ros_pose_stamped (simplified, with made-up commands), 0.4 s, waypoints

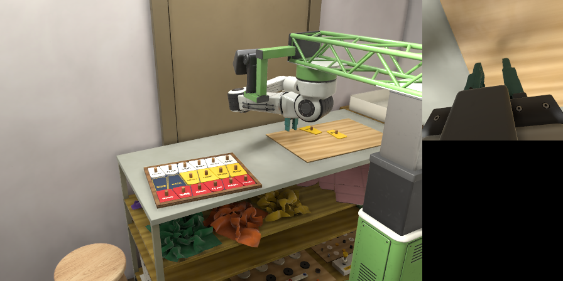R 726 -210 78, 0 1 -100, -4 -100 -1, 33. Base. Camera -678 875 762, 84 -38 -39, -42 -91 -3
pose: {position: {x: 0.7264, y: -0.2099, z: 0.0783}, orientation: {x: -1.000, y: 0.022, z: 0.001, w: 0.003}}
gripper: {position: 0.0331}
base: {forward: 0.0000, left: 0.0000, turn_left: 0.000}

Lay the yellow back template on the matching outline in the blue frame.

pose: {position: {x: 0.7702, y: -0.3551, z: 0.0703}, orientation: {x: -0.994, y: 0.112, z: 0.000, w: 0.000}}
base: {forward: -0.0001, left: 0.0002, turn_left: 0.000}
